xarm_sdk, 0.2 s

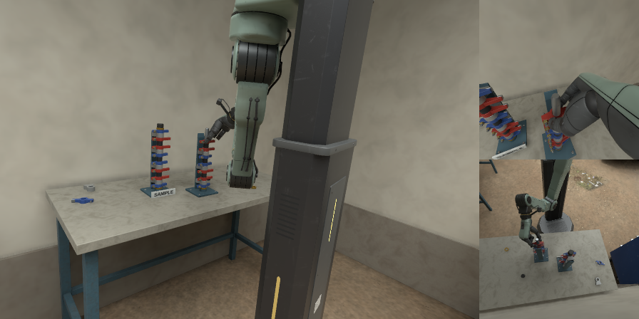R 530 -350 1010, 43 38 -82, 67 -75 0, 15, tips 21 32 149, 21 78 150, 8 54 76, -14 52 67. Base. Camera -320 626 1205, 54 -81 -21, -82 -57 9
arm.set_servo_cartesian([530.2, -349.6, 1009.9, 179.9, -35.3, 41.9])
arm.set_gripper_position(108)
arm.move_thumb(21.4, 32.3, 149.0)
arm.move_index(20.5, 78.0, 150.3)
arm.move_middle(8.2, 54.1, 75.7)
arm.move_ring(-14.3, 52.2, 67.3)
base.move(0.0, 0.0, 0.0)

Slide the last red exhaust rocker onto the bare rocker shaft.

arm.set_servo_cartesian([530.9, -349.2, 1008.9, 180.1, -35.3, 41.8])
arm.set_gripper_position(112)
arm.move_thumb(21.4, 32.0, 148.9)
arm.move_index(20.5, 78.4, 150.1)
arm.move_middle(8.2, 54.5, 76.1)
arm.move_ring(-14.3, 52.2, 67.2)
